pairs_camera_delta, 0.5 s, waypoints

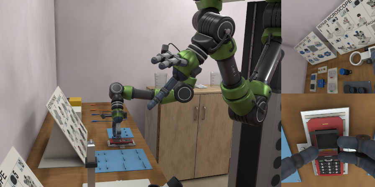R -117 223 1442, -2 98 18, -19 -18 96, 24, tips 0 -21 129, 12 20 130, -12 20 130. L 37 -21 698, -70 47 -53, -10 67 73, 126, tips 0 75 145, 12 -74 147, -12 -74 147. Base. Camera 557, 3 -98 -21

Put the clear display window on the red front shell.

R: position x=+0 y=+11 z=+2 rotation rx=+0.3 ry=+0.4 rz=+0.3 grip=-3 thumb thumb_x=+0 thumb_y=+1 thumb_z=-1 index index_x=+0 index_y=-1 index_z=-1 middle middle_x=+0 middle_y=-1 middle_z=+0 | L: position x=+0 y=+0 z=+0 | base forward=+0 left=+0 turn_left=+0.0
